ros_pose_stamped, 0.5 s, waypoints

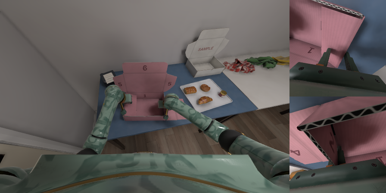R 467 -143 18, 39 1 -92, -2 100 0, 3. L 458 123 83, 34 -12 -93, -3 99 -14, 43. Base. Head 0 55. Camera 108 0 653, 57 0 -82, 0 -100 0
right_pose: {position: {x: 0.4673, y: -0.1427, z: 0.0179}, orientation: {x: -0.010, y: 0.979, z: 0.001, w: 0.201}}
right_gripper: {position: 0.0026}
left_pose: {position: {x: 0.4584, y: 0.1226, z: 0.0826}, orientation: {x: -0.026, y: 0.982, z: -0.068, w: 0.173}}
left_gripper: {position: 0.0434}
base: {forward: 0.0000, left: 0.0000, turn_left: 0.000}
head: {pan: 0.000, tilt: 0.960}

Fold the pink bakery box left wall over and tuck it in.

right_pose: {position: {x: 0.4666, y: -0.1424, z: 0.0105}, orientation: {x: -0.010, y: 0.980, z: 0.002, w: 0.200}}
right_gripper: {position: 0.0000}
left_pose: {position: {x: 0.4590, y: 0.1240, z: 0.0386}, orientation: {x: -0.005, y: 0.984, z: 0.060, w: 0.170}}
left_gripper: {position: 0.0359}
base: {forward: -0.0001, left: 0.0000, turn_left: 0.000}
head: {pan: -0.002, tilt: 0.961}
